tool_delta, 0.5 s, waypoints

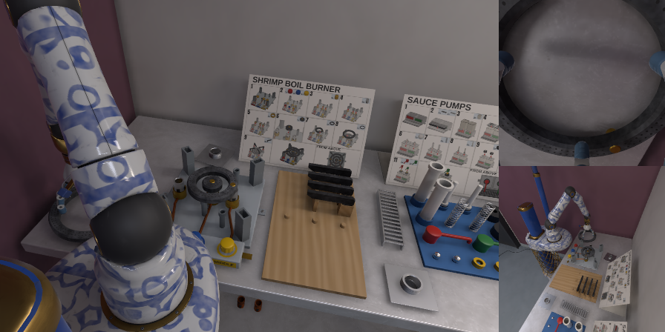R -397 656 633, 1 100 0, -84 1 54, 136, tips 0 -76 147, 66 38 147, -66 38 146. Base. Camera 701, 4 62 78, 100 -6 0

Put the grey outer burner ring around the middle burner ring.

R502499525499500501501t500500500i500500500m500501500 B500500500
